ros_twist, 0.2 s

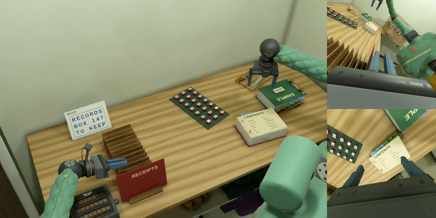R 550 -571 258, 0 0 -100, -75 -66 0, 102. L 652 203 238, -39 -90 -18, -88 30 37, 15. Base. Camera -101 680 1388, 52 -49 -70, -68 -73 -1

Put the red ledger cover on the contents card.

right_twist: {linear: {x: 0.000, y: 0.000, z: 0.000}, angular: {x: 0.00, y: 0.00, z: 0.00}}
right_gripper: {position: 0.102}
left_twist: {linear: {x: 0.031, y: 0.201, z: -0.112}, angular: {x: -0.17, y: -0.33, z: 0.10}}
left_gripper: {position: 0.015}
cmd_vel: {linear: {x: 0.000, y: 0.000}, angular: {z: 0.00}}
